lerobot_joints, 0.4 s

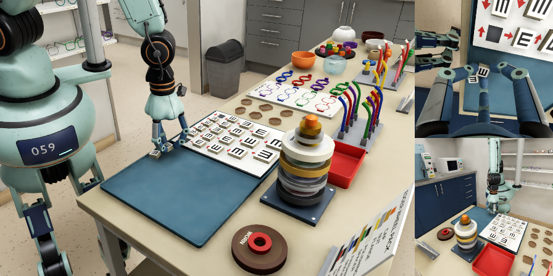R joints -41 29 128 -18 18 58, 264 252 34, 0 -1 -100, 100 0 0, 22, tips 0 -20 146, 18 10 146, -15 9 146. Torso joints 275. Base. Camera 905 -59 485, -70 48 -52, 57 82 -2
{"j1.pos": -41.0, "j2.pos": 29.1, "j3.pos": 127.8, "j4.pos": -18.2, "j5.pos": 18.0, "j6.pos": 57.9, "grip.pos": 16, "thumb_x.pos": 0.0, "thumb_y.pos": -19.6, "thumb_z.pos": 146.3, "index_x.pos": 17.7, "index_y.pos": 10.2, "index_z.pos": 146.4, "middle_x.pos": -14.7, "middle_y.pos": 8.6, "middle_z.pos": 145.9, "t1.pos": 274.6, "forward.pos": 0.0, "left.pos": 0.0, "turn_left.pos": 0.0}

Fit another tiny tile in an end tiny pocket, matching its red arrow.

{"j1.pos": -44.5, "j2.pos": 27.0, "j3.pos": 125.7, "j4.pos": -15.6, "j5.pos": 22.4, "j6.pos": 54.9, "grip.pos": 5, "thumb_x.pos": 0.0, "thumb_y.pos": -14.4, "thumb_z.pos": 144.4, "index_x.pos": 10.4, "index_y.pos": 4.4, "index_z.pos": 143.2, "middle_x.pos": -9.5, "middle_y.pos": 5.7, "middle_z.pos": 143.8, "t1.pos": 274.6, "forward.pos": -0.1, "left.pos": -0.2, "turn_left.pos": 0.0}
